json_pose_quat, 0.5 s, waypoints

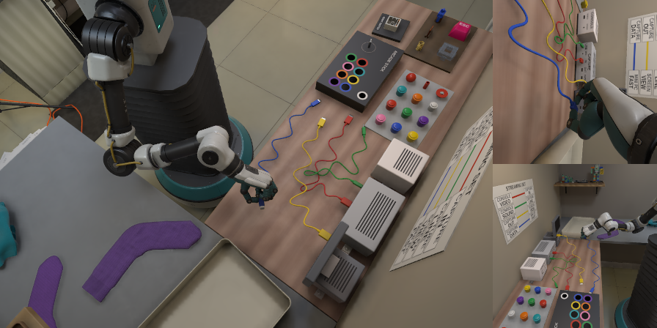R 462 -430 92, 23 -59 -77, 93 37 -1, 4, tips 18 33 107, 19 59 108, 7 45 63, -10 43 56, -22 42 51. Base. Camera 565 -708 1012, -17 39 -91, 97 22 -9
{"arm": {"position": [0.462, -0.430, 0.092], "rotation": [0.278, 0.529, 0.778, -0.193], "gripper": 0.004, "thumb": [0.018, 0.033, 0.107], "index": [0.019, 0.059, 0.108], "middle": [0.007, 0.045, 0.063], "ring": [-0.010, 0.043, 0.056], "little": [-0.022, 0.042, 0.051]}, "base": [0.000, 0.000, 0.000]}

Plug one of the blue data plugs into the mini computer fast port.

{"arm": {"position": [0.466, -0.429, 0.097], "rotation": [0.281, 0.520, 0.785, -0.185], "gripper": 0.000, "thumb": [0.018, 0.040, 0.103], "index": [0.020, 0.050, 0.104], "ring": [-0.010, 0.044, 0.056], "little": [-0.021, 0.041, 0.052]}}
